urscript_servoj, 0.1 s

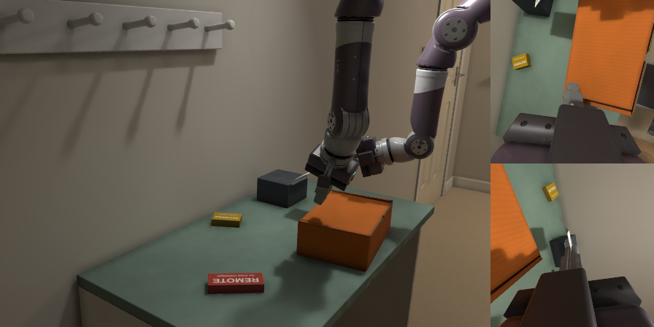R joints -8 53 70 55 -7 -67 -86, 550 -97 158, 91 23 -35, 36 2 93, 0. L joints -2 64 10 107 -39 -30 -45, 482 103 140, 37 -33 -87, -93 -13 -35, 0. Torso joints 903. Base. Camera 55 984 487, 56 -78 -27, -81 -59 2
servoj([-0.1384, 0.9251, 1.2193, 0.9525, -0.1139, -1.1694, -1.5001]) # right
rq_move(255) # right
servoj([-0.0375, 1.1207, 0.1695, 1.8607, -0.6799, -0.5259, -0.7893]) # left
rq_move(255) # left
set_torso([0.903])
set_base([0.000, 0.000, 0.0000])

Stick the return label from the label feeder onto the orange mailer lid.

servoj([-0.2659, 0.8921, 1.3070, 1.0062, -0.0116, -1.2883, -1.5025]) # right
servoj([-0.0376, 1.1207, 0.1696, 1.8605, -0.6790, -0.5261, -0.7898]) # left
rq_move(254) # left
set_base([0.000, 0.000, -0.0001])
